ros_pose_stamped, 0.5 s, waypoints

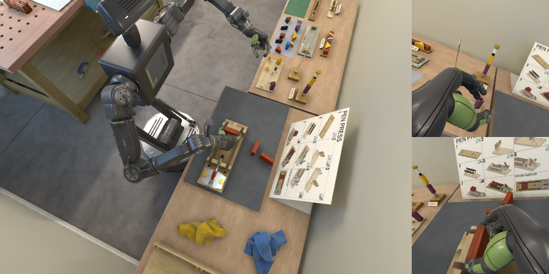R 499 -99 125, 0 79 -62, 100 -3 -4, 45, tips 15 5 125, 15 85 126, 6 45 63, -10 42 56, -22 42 51. L 503 321 210, 40 -70 -58, -87 -50 0, 27, tips 15 -26 124, 24 -68 125, 7 -68 125, -10 -40 66, -21 -39 59. Base. Camera 562 -530 1030, -17 36 -92, 93 38 -2
right_pose: {position: {x: 0.4989, y: -0.0992, z: 0.1248}, orientation: {x: -0.651, y: -0.620, z: -0.300, w: 0.318}}
right_gripper: {position: 0.0447}
right_thumb: {thumb_x: 0.0147, thumb_y: 0.0051, thumb_z: 0.1245}
right_index: {index_x: 0.0151, index_y: 0.0851, index_z: 0.1256}
right_middle: {middle_x: 0.0062, middle_y: 0.0447, middle_z: 0.0632}
right_ring: {ring_x: -0.0100, ring_y: 0.0420, ring_z: 0.0557}
right_little: {little_x: -0.0221, little_y: 0.0423, little_z: 0.0511}
left_pose: {position: {x: 0.5029, y: 0.3206, z: 0.2101}, orientation: {x: 0.770, y: -0.446, z: 0.394, w: 0.229}}
left_gripper: {position: 0.0268}
left_thumb: {thumb_x: 0.0153, thumb_y: -0.0260, thumb_z: 0.1239}
left_index: {index_x: 0.0240, index_y: -0.0680, index_z: 0.1250}
left_middle: {middle_x: 0.0067, middle_y: -0.0676, middle_z: 0.1249}
left_ring: {ring_x: -0.0099, ring_y: -0.0397, ring_z: 0.0657}
left_little: {little_x: -0.0209, little_y: -0.0394, little_z: 0.0592}
base: {forward: 0.0000, left: 0.0000, turn_left: 0.000}

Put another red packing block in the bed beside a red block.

right_pose: {position: {x: 0.5074, y: -0.0975, z: 0.1134}, orientation: {x: -0.664, y: -0.608, z: -0.277, w: 0.335}}
right_gripper: {position: 0.0297}
right_thumb: {thumb_x: 0.0156, thumb_y: 0.0178, thumb_z: 0.1240}
right_index: {index_x: 0.0160, index_y: 0.0734, index_z: 0.1250}
right_middle: {middle_x: 0.0062, middle_y: 0.0448, middle_z: 0.0632}
right_ring: {ring_x: -0.0103, ring_y: 0.0419, ring_z: 0.0563}
right_little: {little_x: -0.0216, little_y: 0.0422, little_z: 0.0512}
left_pose: {position: {x: 0.5027, y: 0.3208, z: 0.2102}, orientation: {x: 0.770, y: -0.444, z: 0.395, w: 0.230}}
left_gripper: {position: 0.0271}
left_thumb: {thumb_x: 0.0158, thumb_y: -0.0258, thumb_z: 0.1239}
left_index: {index_x: 0.0239, index_y: -0.0671, index_z: 0.1249}
left_middle: {middle_x: 0.0057, middle_y: -0.0678, middle_z: 0.1250}
left_ring: {ring_x: -0.0099, ring_y: -0.0398, ring_z: 0.0651}
left_little: {little_x: -0.0213, little_y: -0.0385, little_z: 0.0583}
base: {forward: 0.0000, left: -0.0004, turn_left: 0.000}
